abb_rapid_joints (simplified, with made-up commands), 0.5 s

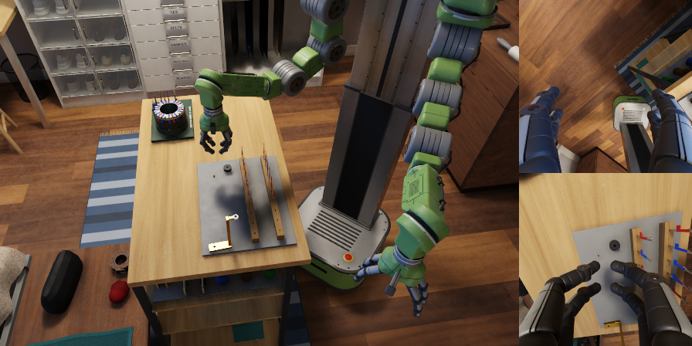R joints 20 -12 67 59 117 151 -28, 468 -333 975, 0 0 -100, -57 82 0, 14, tips 18 -15 147, 18 15 146, -18 14 146, -18 -15 147. L joints 14 48 21 39 126 139 -157, 655 347 1038, 0 0 -100, 0 -100 0, 126, tips 18 74 147, 18 -74 147, -18 -74 147, -18 74 147. Torso joints 777. Base. Camera 1185 342 1908, -55 -39 -74, -57 82 0
T_ROB_R: MoveAbsJ [20.2,-12.2,67.4,58.5,117.5,151.4,-27.7], v10, fine, tool0;
T_ROB_R: g_MoveTo 14.1;
T_ROB_R: Set_thumb [18.5,-14.9,146.5];
T_ROB_R: Set_index [18.4,15.2,146.3];
T_ROB_R: Set_middle [-18.4,14.5,146.3];
T_ROB_R: Set_ring [-18.4,-14.9,146.7];
T_ROB_L: MoveAbsJ [13.7,48.2,21.3,39.0,126.1,139.4,-157.4], v10, fine, tool0;
T_ROB_L: g_MoveTo 126.1;
T_ROB_L: Set_thumb [18.4,74.0,146.6];
T_ROB_L: Set_index [18.4,-74.1,146.5];
T_ROB_L: Set_middle [-18.4,-74.1,146.5];
T_ROB_L: Set_ring [-18.4,74.1,146.5];
Set_torso [776.8];
Set_base [0.0,0.0,0.0];

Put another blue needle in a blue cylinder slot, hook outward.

T_ROB_R: MoveAbsJ [-0.3,-1.6,54.8,59.5,120.6,147.5,-12.4], v400, fine, tool0;
T_ROB_R: g_MoveTo 14.3;
T_ROB_R: Set_thumb [18.5,-14.3,146.6];
T_ROB_R: Set_index [18.4,14.7,146.1];
T_ROB_R: Set_middle [-18.4,14.1,146.1];
T_ROB_R: Set_ring [-18.4,-15.3,146.8];
T_ROB_L: MoveAbsJ [13.7,48.1,21.5,39.1,126.0,139.5,-157.4], v10, fine, tool0;
